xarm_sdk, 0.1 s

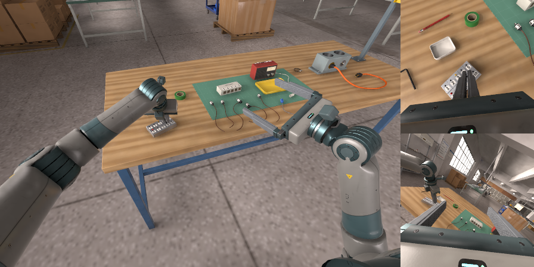R 555 -325 273, 93 36 -7, 36 -85 39, 128. L 797 -30 43, 48 -11 -87, -22 -97 0, 5. Camera 134 -22 603, 68 -17 -71, -24 -97 0
right.set_servo_cartesian([554.9, -325.0, 273.2, 100.5, -66.5, 101.4])
right.set_gripper_position(850)
left.set_servo_cartesian([797.2, -29.7, 43.4, -179.8, -29.7, -13.1])
left.set_gripper_position(31)

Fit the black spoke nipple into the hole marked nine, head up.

right.set_servo_cartesian([555.0, -325.2, 273.0, 100.4, -66.4, 101.5])
left.set_servo_cartesian([797.5, -29.3, 41.1, -179.8, -29.8, -13.1])
left.set_gripper_position(1)
